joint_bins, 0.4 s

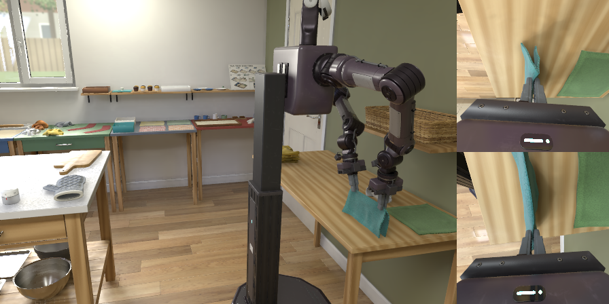R joints 56 87 -112 120 -30 -20 18, 252 -325 125, 9 14 -99, 100 -3 9, 4. L joints 64 0 -116 96 -46 -35 85, 253 -139 125, 9 -31 -95, 100 1 9, 4. Torso joints 932. Base. Camera -589 -1359 676, 21 94 -27, 98 -22 0

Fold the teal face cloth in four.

133 119 137 147 119 106 149 0 143 155 129 159 126 118 129 0 128 128 128 128
